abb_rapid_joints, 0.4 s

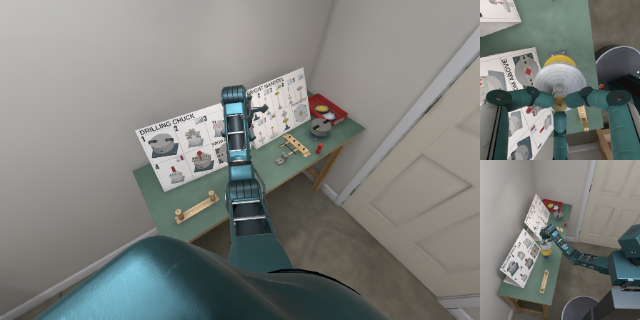R joints -52 48 79 -11 -87 -166, 452 441 265, 0 1 -100, -82 -57 -1, 19, tips 0 -18 136, 14 8 136, -16 9 136. Torso joints 717. Base. Head 46 52. Camera 82 54 825, 42 44 -79, 72 -69 0
MoveAbsJ [-51.9,47.8,78.5,-10.9,-87.2,-166.3], vmax, fine, tool0;
g_MoveTo 18.9;
Set_thumb [0.0,-17.9,136.0];
Set_index [14.3,8.2,136.0];
Set_middle [-16.3,9.4,136.3];
Set_torso [717.4];
Set_base [0.0,0.0,0.0];
Set_head [46.2,52.3];

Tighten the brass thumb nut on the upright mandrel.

MoveAbsJ [-53.3,48.7,76.4,-18.6,-88.7,-155.9], vmax, fine, tool0;
g_MoveTo 3.1;
Set_thumb [0.0,-14.9,135.0];
Set_index [12.0,6.6,134.1];
Set_middle [-11.3,6.4,134.3];
Set_base [-0.1,0.0,0.0];
